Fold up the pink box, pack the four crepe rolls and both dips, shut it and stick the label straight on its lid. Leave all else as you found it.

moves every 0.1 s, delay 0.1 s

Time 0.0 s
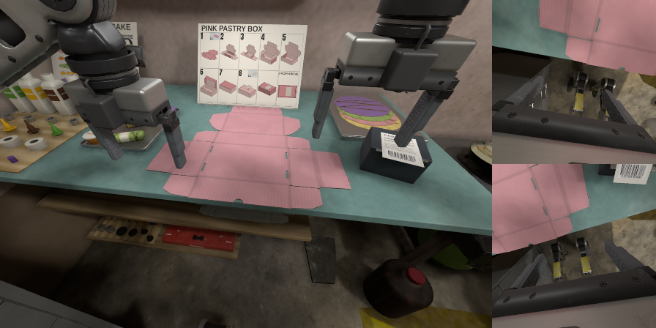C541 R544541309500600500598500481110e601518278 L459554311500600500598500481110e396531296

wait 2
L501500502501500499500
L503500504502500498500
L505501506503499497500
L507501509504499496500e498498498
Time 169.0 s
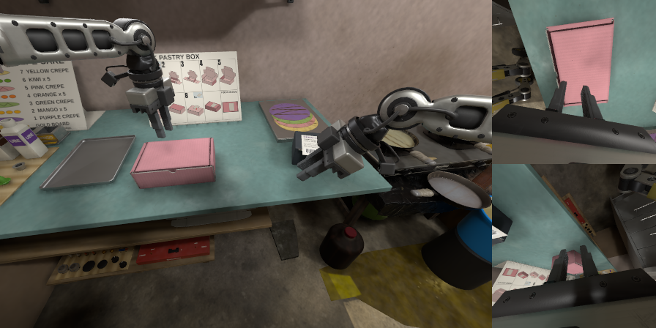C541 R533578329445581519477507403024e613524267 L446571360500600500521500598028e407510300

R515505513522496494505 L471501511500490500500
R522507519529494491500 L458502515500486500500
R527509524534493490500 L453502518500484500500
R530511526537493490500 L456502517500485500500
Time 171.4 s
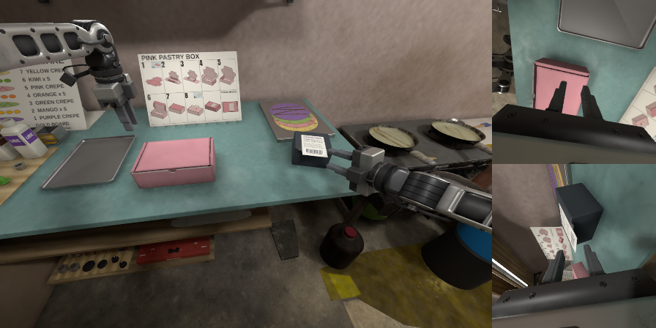C541 R561588356454531583515595473036e621553250 L417572371500600500487500599028e405514300

R486507525e485510523
R487505523500500500494e486506521
R492502515e490503514
R497500508e495502507 L500500500
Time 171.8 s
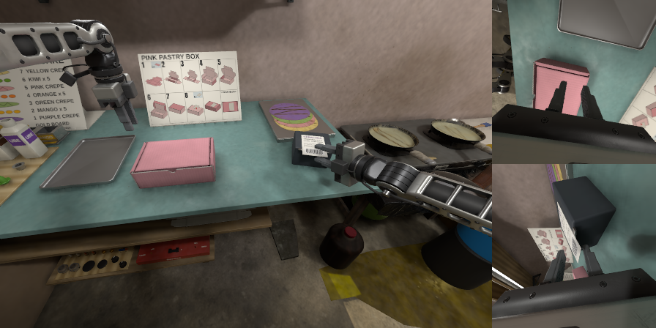C541 R556591365454531583515595473033e617556258 L417572371500600500487500599028e405514300

R499500503
hold
hold
R500500500500500500503
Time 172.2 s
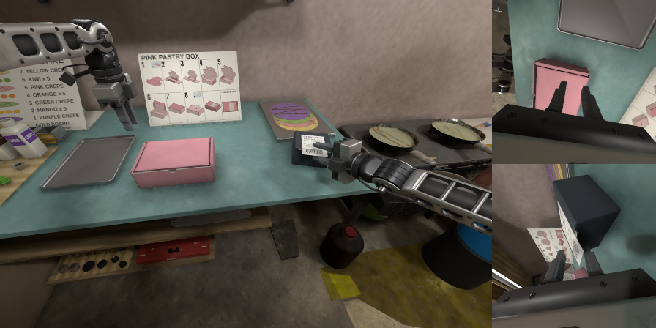C541 R556590366454531583515595473033e615556259 L417572371500600500487500599028e405514300

hold
R500500500500500500464
hold
hold
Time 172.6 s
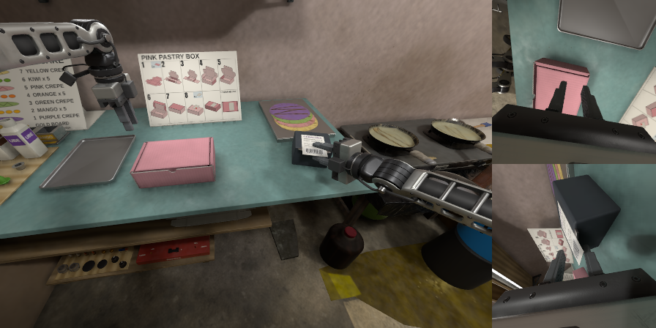C541 R556590366454531583515595473018e615556259 L417572371500600500487500599028e405514300

hold
hold
hold
hold
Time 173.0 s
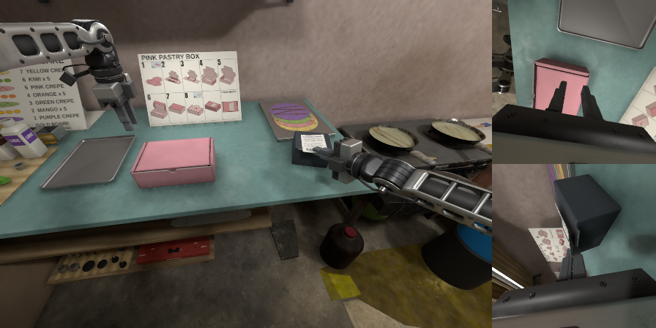C541 R556590366454531583515595473000e615556259 L417572371500600500487500599028e405514300

hold
R499492495
R498481487
R496469478501499500500
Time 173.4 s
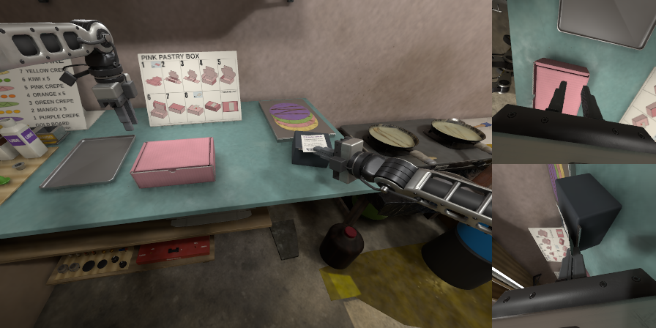C542 R555587364454531583515595473000e616556258 L417572371500600500487500599028e405514300

R492464472502497501500
R482466472502496502500
R470472476501496502500
R458484487502496501500
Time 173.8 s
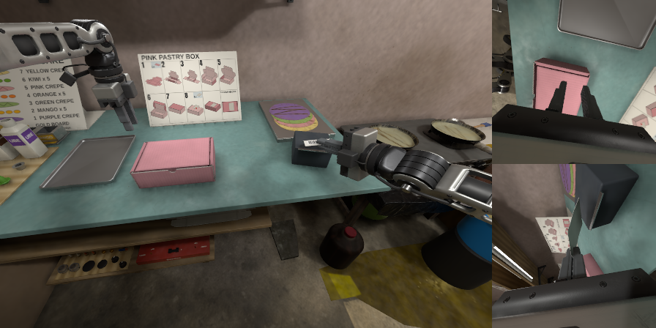C541 R547572352449528581514596476000e621553251 L417572371500600500487500599028e405514300

R450495498503495502500
R447501503503495503500
R446502505503495502500e467531524
R446503506503495502500e462533522
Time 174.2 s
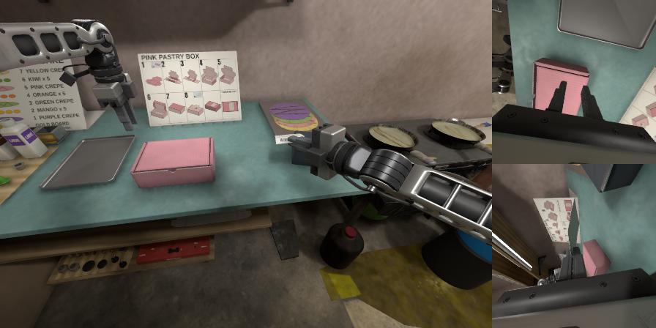C541 R524571352443523579513597481000e610565261 L417572371500600500487500599028e405514300

R447504506503495502500e459532519
R447504506503494502500e458527518
R446503506503494503500e456524515
R447502506503495503500e453522512
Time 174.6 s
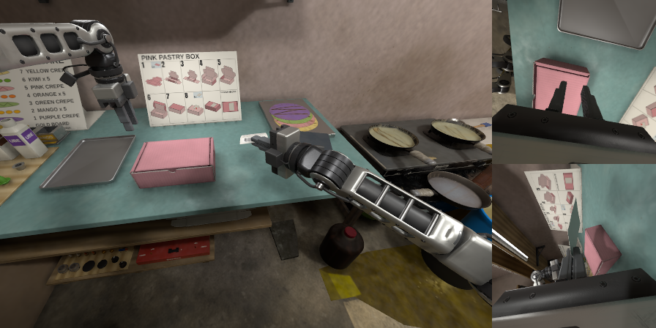C541 R504572355436518575512598486000e596574268 L417572371500600500487500599028e405514300

R447503505502495502500e452517511
R447504505502496502500e451513510
R447503506502496502500e451509508
R447503506502496501500e450505506
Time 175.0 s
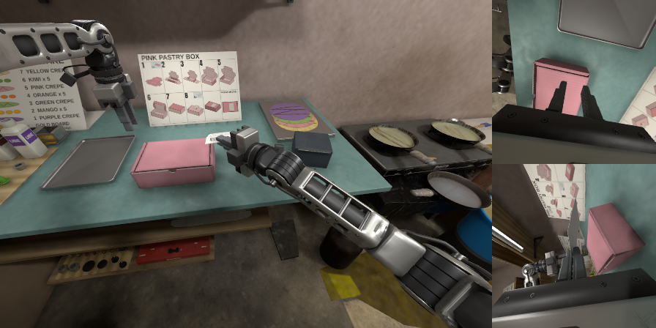C541 R480574358430514571509599490000e575582273 L417572371500600500487500599028e405514300

R448503506502497501500e450501505
R452503505502498501500
R459503504
R472502503
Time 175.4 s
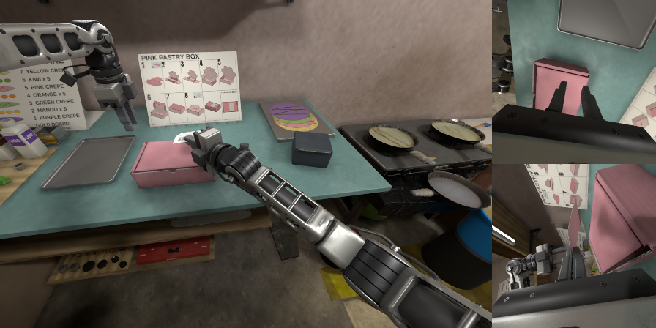C541 R458575360427511568508599493000e553583276 L417572371500600500487500599028e405514300

R485501502500500500500
R495500501
hold
hold
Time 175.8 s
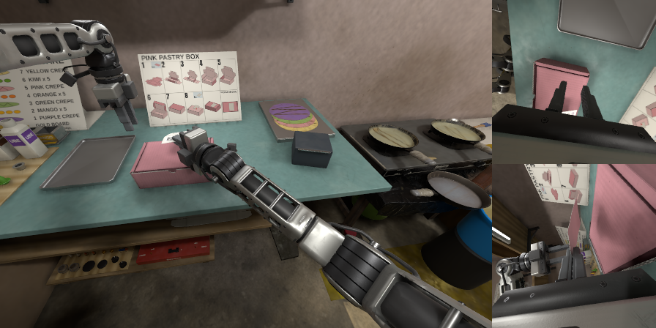C541 R452575361427511568508599493000e545581276 L417572371500600500487500599028e405514300

hold
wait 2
R500509500499500499500 L513502502
R500517500 L527503504
R500521499499499499500 L538505505
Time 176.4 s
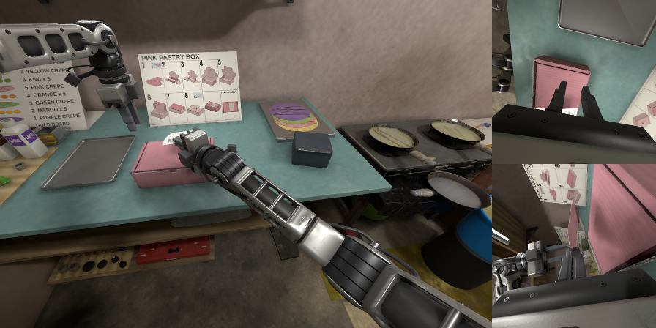C541 R452579361427512568509599492000e545581276 L423573372500600500487500599028e408514302

R500521498498499498500 L542507505
R500519499 L540509505
R500517498 L536510505
R500513497 L531513504
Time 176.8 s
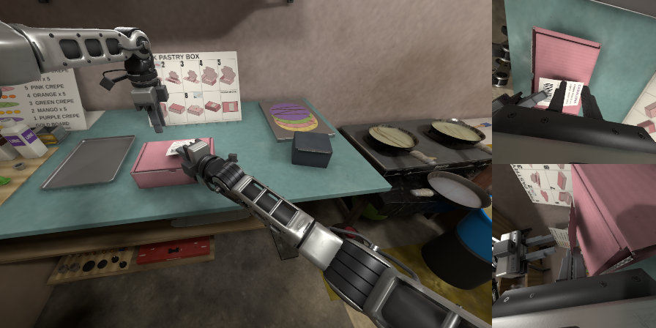C541 R452587360427514567510599490000e545583275 L441576374500600500487500599028e416515307

R500509498e496507493 L527516504
R500505499e496505494 L519516502
Re499502498 L511516501502500500500
L504519501
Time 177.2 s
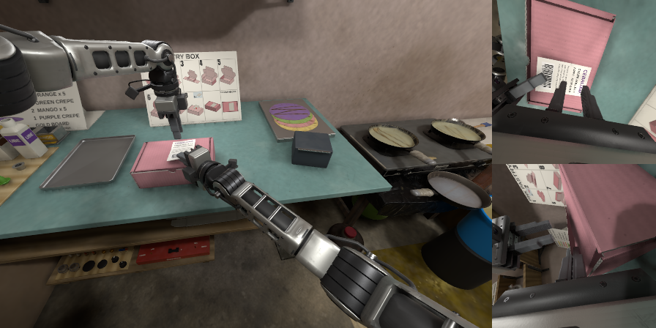C541 R452590359427514567510599490000e544584273 L449583375500600501487499599028e421518309

L501523500502500500500
L500521500502500500500
L499517500
L499512500
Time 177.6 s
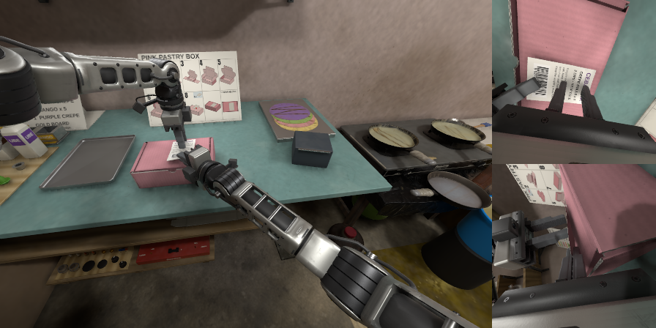C541 R452590359427515567511599490000e544584273 L450592375500600503487497599029e420521310

L499511500
L499510500497500500500
L499510500495500500500
L499509500496500500500
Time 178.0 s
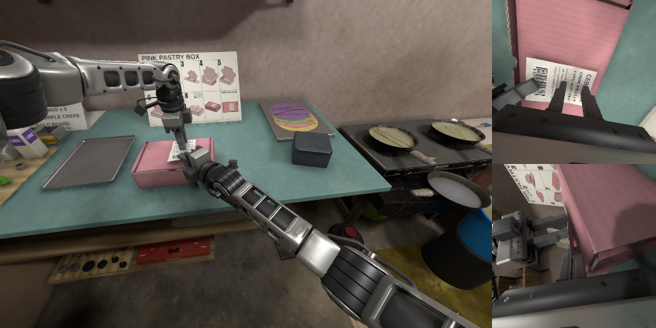C541 R452590360427515567510599489000e544584274 L450592376501600500487500599029e421522310

L499509500497500500500
hold
R500499499501500500514
R502499493501500500511
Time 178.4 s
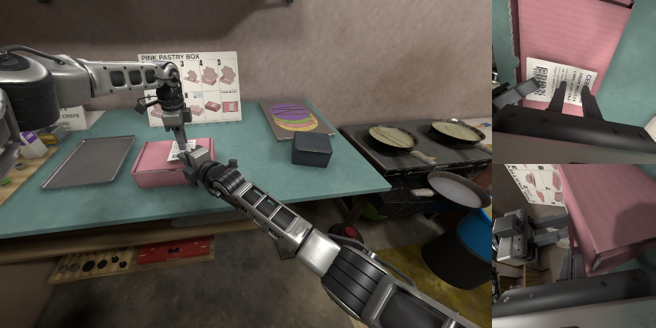C541 R451589360427514566510599490014e544584274 L450593375502600496487504599028e424524312

R506501486
R509501484 L499502499501500501500
R512500489499501499500 L499498497502500501500
R522497495497501497500 L500493492503500501500e488487494
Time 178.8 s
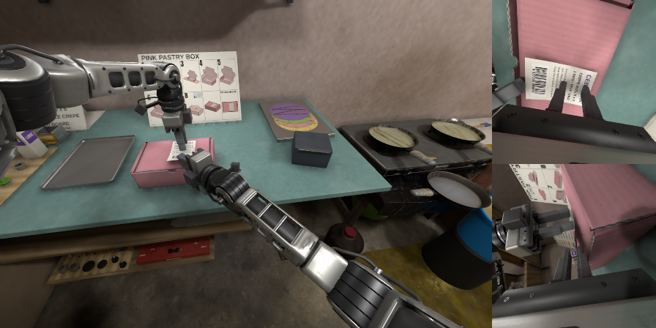C542 R455589354427515567510599490011e548590268 L450593375500600498487502599028e422523310

R533493502496500494500 L502491487503500500500e485484491
R541490508496503490500 L503496485503500500500
R543488513497506485500 L502504487502500500518
R543483521499509481500 L501508492501500500500
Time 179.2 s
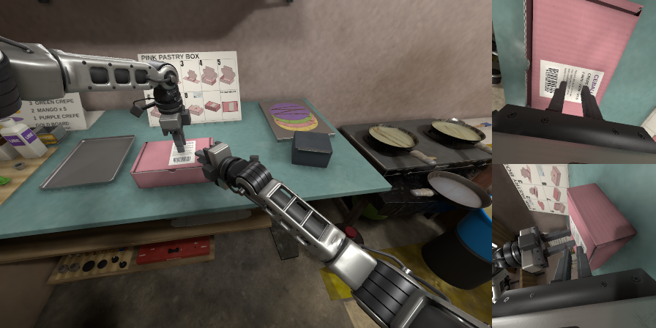C541 R472584356434529569524596484011e560587271 L450591369500600503487497599034e415518307

R544480528499511478500 L500510497
R544480529498512477500 L499508500498500500500
R543480527497511477500 L499504500496500499500
R542481524493510477500e508456527 L500501500496500499500
